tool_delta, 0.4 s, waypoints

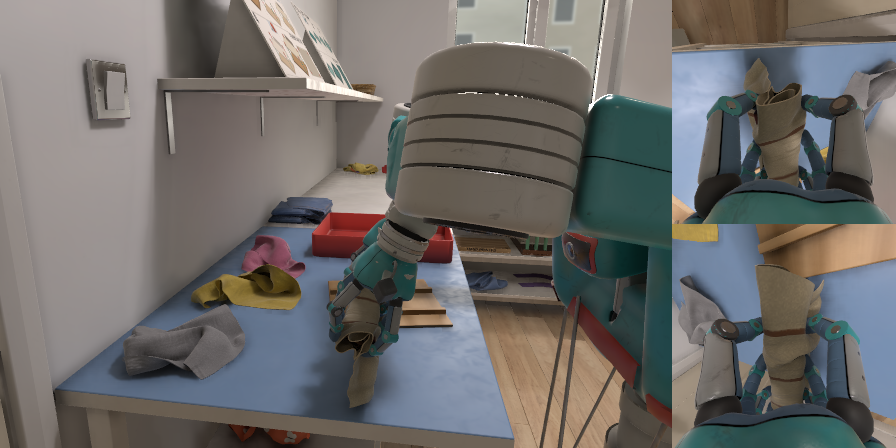R 46 285 677, -41 91 7, 51 29 -81, 52, tips 0 -31 123, 30 0 123, 0 34 123, -31 0 123. L 25 287 558, -40 91 6, -76 -30 -58, 54, tips 0 30 122, 30 0 122, 0 -37 123, -33 0 123. Base. Camera 371, 0 24 97, 100 0 0

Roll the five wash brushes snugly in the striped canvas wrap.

R502502501499500500485t500511497i485500495m500484495r515500496 L500499500500500499485t500492497i488500496m500520495r515500496 B500500500
